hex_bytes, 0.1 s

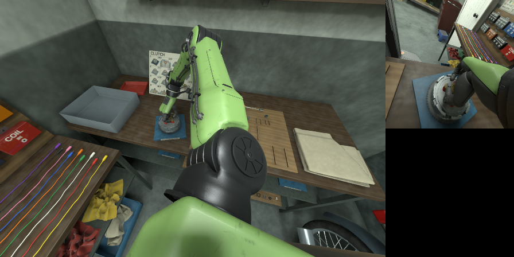R -121 552 495, 10 99 -4, -65 3 -76, 11, tips 17 29 106, 18 65 108, 6 44 74, -10 41 66. Base. Head -66 52. Camera 646, 0 79 61, 100 0 0

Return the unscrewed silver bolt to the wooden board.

7FC80B8088097FC7DFE43800800800800800800800800800800800800800800800800800
